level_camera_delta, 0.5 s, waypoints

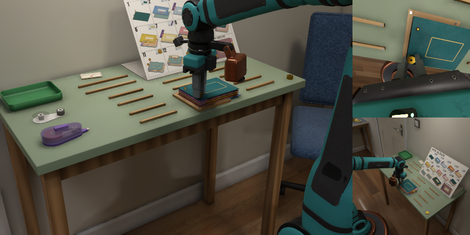R 65 493 1111, 0 100 0, 53 0 85, 20. Camera 1340, 0 46 89, 100 0 0

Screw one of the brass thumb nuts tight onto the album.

R500500500500524500492
